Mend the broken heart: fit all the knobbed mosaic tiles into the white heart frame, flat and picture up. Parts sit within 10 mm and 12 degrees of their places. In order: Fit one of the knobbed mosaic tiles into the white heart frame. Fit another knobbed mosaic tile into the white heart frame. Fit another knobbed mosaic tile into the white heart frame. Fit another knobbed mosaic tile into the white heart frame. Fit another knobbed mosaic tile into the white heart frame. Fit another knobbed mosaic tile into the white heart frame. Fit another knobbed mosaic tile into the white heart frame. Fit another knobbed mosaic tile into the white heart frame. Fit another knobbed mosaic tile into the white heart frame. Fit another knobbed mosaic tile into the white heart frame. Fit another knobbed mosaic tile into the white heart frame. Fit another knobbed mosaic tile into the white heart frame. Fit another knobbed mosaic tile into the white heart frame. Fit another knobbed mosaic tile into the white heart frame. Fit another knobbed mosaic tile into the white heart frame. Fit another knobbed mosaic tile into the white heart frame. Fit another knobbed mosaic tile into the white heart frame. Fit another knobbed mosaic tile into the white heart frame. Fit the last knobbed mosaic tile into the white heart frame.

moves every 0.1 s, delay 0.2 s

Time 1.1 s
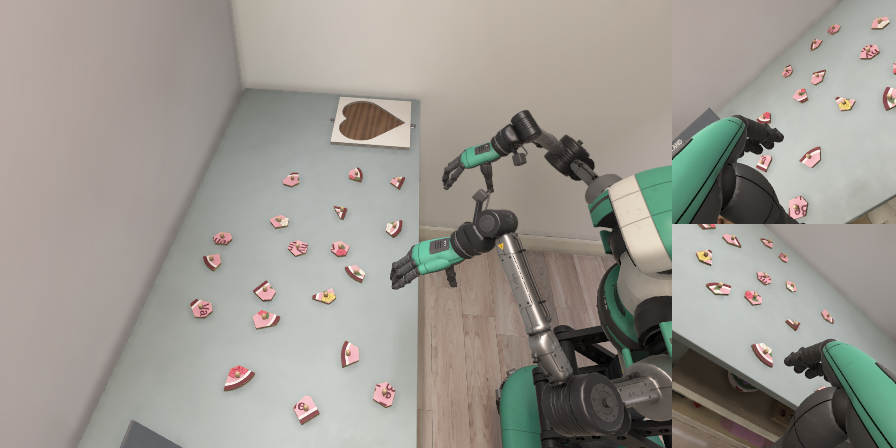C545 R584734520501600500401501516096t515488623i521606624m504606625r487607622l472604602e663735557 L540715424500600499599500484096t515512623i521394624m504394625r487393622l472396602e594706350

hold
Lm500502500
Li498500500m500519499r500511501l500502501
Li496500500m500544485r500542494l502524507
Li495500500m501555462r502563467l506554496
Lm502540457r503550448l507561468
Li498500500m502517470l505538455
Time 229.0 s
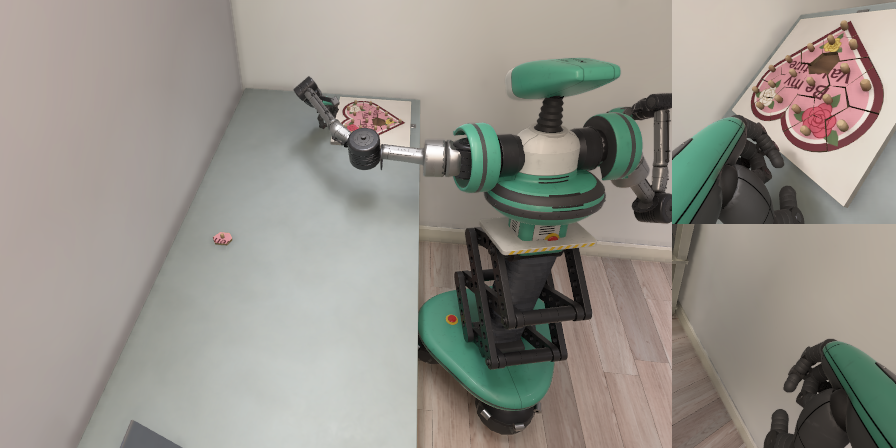C545 R732767626500600500462500592010t518529607i518565608m506543574r490540566l479539559e745781550 L482771647501600500461501408010t518471606i518435607m507457574r490460566l479461559e514730555

L446501492500451501500
L447500492499452501500
L453500494499457501500
L460500495500463501500
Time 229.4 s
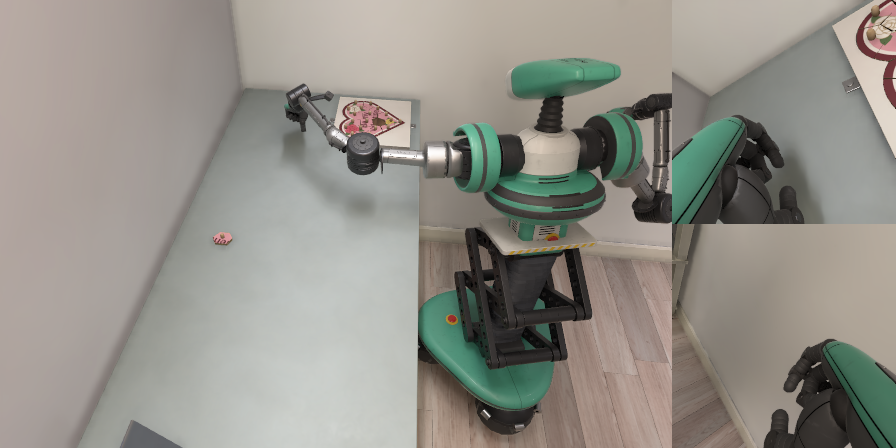C545 R732767626500600500462500592010t518529607i518565608m506543574r490540566l479539559e745781550 L459771643501600500534500406010t518471606i518435607m507457574r490460566l479461559e513730553

L470501496500472501500e504498517
L481501497499482501500e503496516
L491500499499491501500
hold
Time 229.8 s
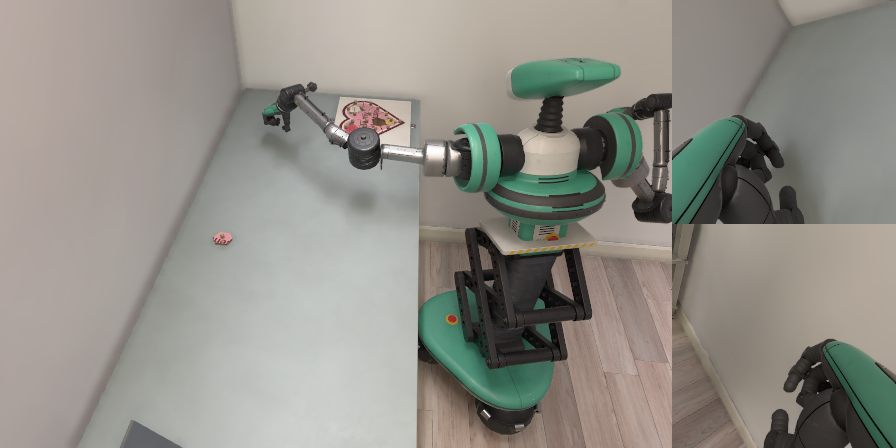C545 R731767626500600500462500592010t518529607i518565608m506543574r490540566l479539559e745781549 L443771641501600501574500433010t518471606i518435607m507457574r490460566l479461559e515729560

hold
hold
B500500501
B499501507
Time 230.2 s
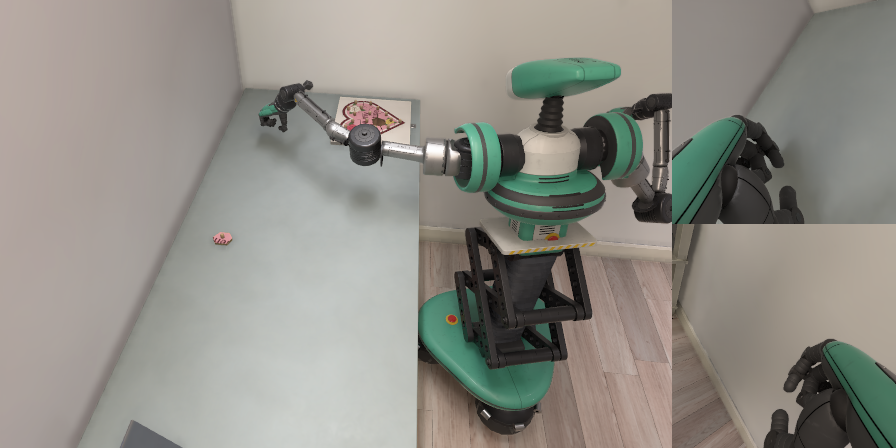C545 R732767626500600500462500592010t518529607i518565608m506543574r490540566l479539559e745781549 L442771641500600500578500437010t518471606i518435607m507457574r490460566l479461559e515729561

B497502520
B496503535
B495504548
B493505558
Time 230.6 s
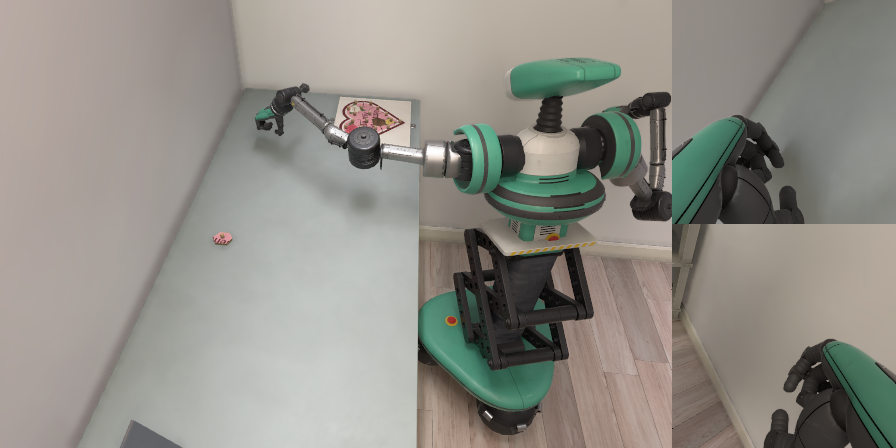C545 R725767630500600500456500590010t518529607i518565608m506543574r490540566l479539559e743781554 L435771628500600500581500441010t518471606i518435607m507457574r490460566l479461559e513729552

B492505565
L500499499 B491505570
B491506572
L500499500 B492506571
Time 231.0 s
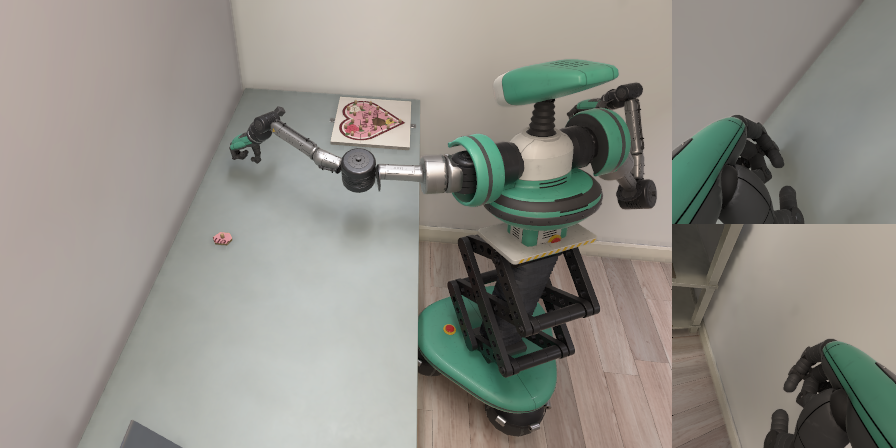C545 R702767640500600500440500580010t518529607i518565608m506543574r490540566l479539559e734781569 L418771582500600500591500458010t518471606i518435607m507457574r490460566l479461559e509729523

B492505566
B493505559
B494504549
B496503536
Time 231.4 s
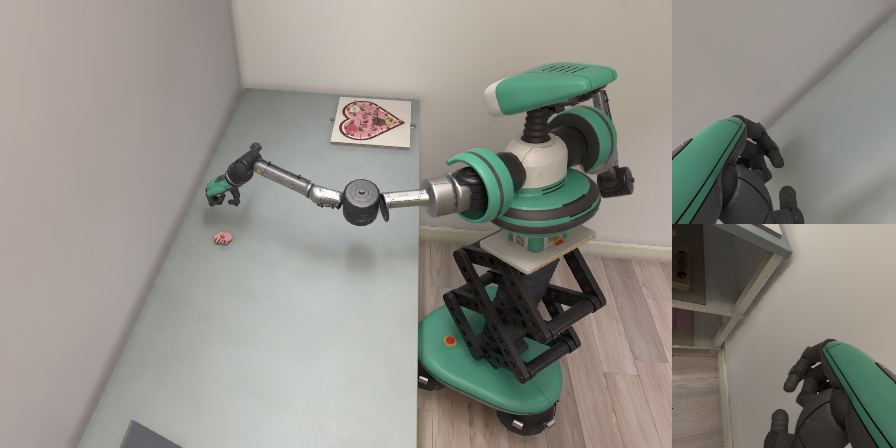C545 R677767645501600500425500566010t518529607i518565608m506543574r490540566l479539559e722781583 L410771532500600500597500477010t518471606i518435607m507457574r490460566l479461559e511729492

B497502522
hold
hold
L501501502 B500500500
